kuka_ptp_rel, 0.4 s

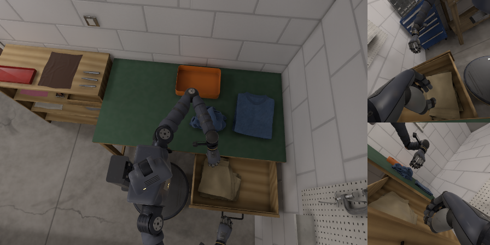R joints 38 64 -60 97 151 -44 -97, 475 -179 855, 15 60 -79, 18 77 62, 0, tips 16 42 122, 21 54 124, 4 58 125, -13 59 122, -27 61 109. L joints 73 68 -70 136 92 -66 -7, 359 162 952, -3 9 -100, -29 95 9, 22, tips 15 -28 124, 21 -66 125, 5 -65 125, -13 -66 122, -27 -68 109. Torso joints 650. Base. Camera 223 -147 2361, -3 36 -93, 99 10 0

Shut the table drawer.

R: PTP_REL {A1 -28.10, A2 -5.69, A3 22.53, A4 -4.97, A5 6.83, A6 -7.12, A7 -17.07}
R: GRIP(8.2)
L: PTP_REL {A1 0.08, A2 -0.02, A3 0.05, A4 -0.03, A5 0.11, A6 -0.07, A7 0.00}
L: GRIP(22.3)
